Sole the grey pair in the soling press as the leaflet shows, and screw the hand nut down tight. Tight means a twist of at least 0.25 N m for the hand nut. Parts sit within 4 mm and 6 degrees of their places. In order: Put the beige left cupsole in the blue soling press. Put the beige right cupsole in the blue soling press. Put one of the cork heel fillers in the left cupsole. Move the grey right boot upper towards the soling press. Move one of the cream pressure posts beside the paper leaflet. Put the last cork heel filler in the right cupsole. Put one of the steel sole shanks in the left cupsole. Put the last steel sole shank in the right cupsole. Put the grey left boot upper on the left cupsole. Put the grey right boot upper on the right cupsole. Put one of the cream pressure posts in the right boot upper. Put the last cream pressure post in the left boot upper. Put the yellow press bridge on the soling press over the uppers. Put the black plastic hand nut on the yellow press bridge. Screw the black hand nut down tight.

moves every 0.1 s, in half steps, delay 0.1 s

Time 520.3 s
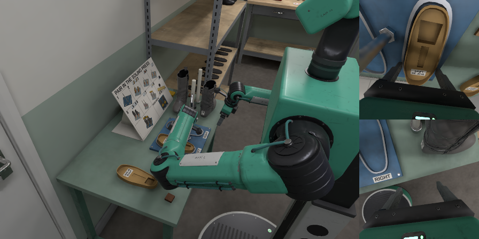C539 R567710516483596523543486589093e669668496 L498719476466593512466500406090e500656378

L500468497500498500500
L503456490504490495500
L504452482508482491500
L502454463513474488500
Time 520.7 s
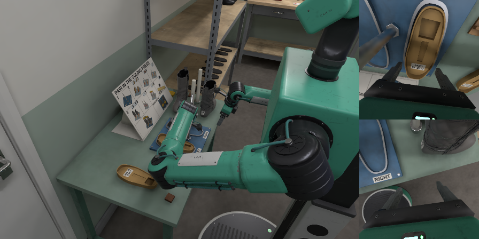C539 R567710516483596523543486589093e669668496 L498713475467594512470502405091e498655377

R500496493500500500517 L503460445514470485465
R491494474 L505468434512470483500
R481490452 L505472431512470483500
R470486430497498500500e462518513 L504476429512468483500
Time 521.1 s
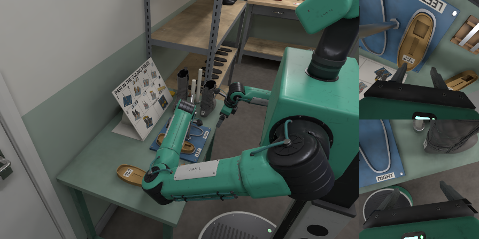C539 R566709512483596523543486589110e668669496 L498704463475596516492514401056e494658366

R462482413496498501500e448506544 L504480429510468483500
R458482404496500501500e432504559 L503486428508468481500
R455484404496500501500e415510554 L503490428510468483500
R451486405494498499500e399518541 L505496426510468483500
